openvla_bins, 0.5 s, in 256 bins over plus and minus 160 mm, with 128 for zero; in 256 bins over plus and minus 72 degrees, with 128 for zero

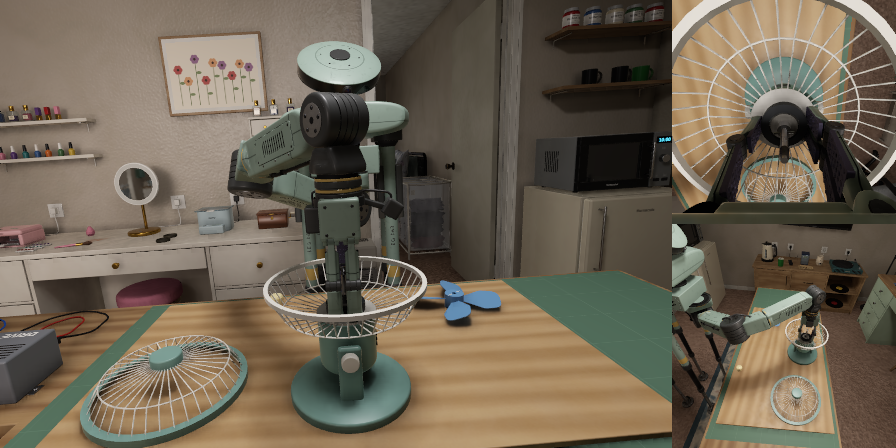R 13 105 517, 6 98 20, -3 21 -98, 54. Base. Camera 366, -6 -98 -21

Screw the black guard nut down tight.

128 128 128 134 228 149 103 128 128 128
